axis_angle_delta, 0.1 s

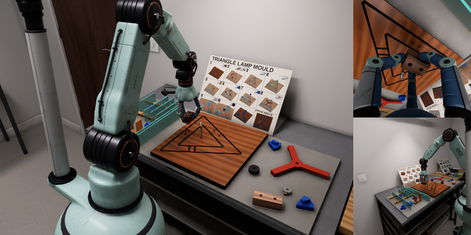R 434 72 129, 1 -1 -100, 100 5 1, 33, tips 0 -23 146, 22 12 147, -23 13 146. Base. Camera -403 -551 756, 66 54 -52, 61 -79 -5

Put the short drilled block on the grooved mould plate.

position: -0.1 1.0 -3.4; rotation: 0.27 -0.01 -0.96 2.6; gripper: 1.9; thumb: 0.0 0.5 -0.2; index: -1.1 -0.3 -0.4; middle: 1.0 -0.3 -0.3
base: 0.0 0.0 0.0
